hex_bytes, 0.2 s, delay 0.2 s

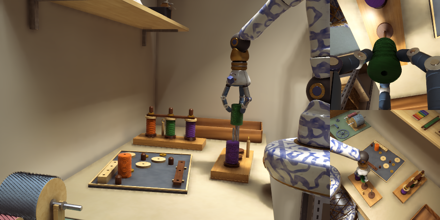R 283 174 1275, 1 100 0, -49 0 87, 41, tips 0 -29 146, 24 14 146, -25 14 146. Base. Camera 1189, 0 14 99, 100 -2 0

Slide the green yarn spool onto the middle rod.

80280692E800800800D08800800800800800800800800800800800800
